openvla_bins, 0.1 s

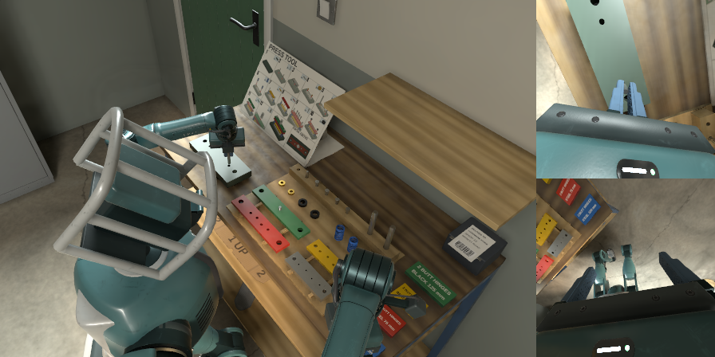R 136 278 736, 0 71 71, 14 70 -70, 110. L -134 -88 1450, -4 43 90, 99 -7 8, 9. Base. Camera 1055, 0 -70 -71

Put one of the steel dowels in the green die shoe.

128 128 128 128 128 128 255 127 130 129 128 128 128 0 128 128 128
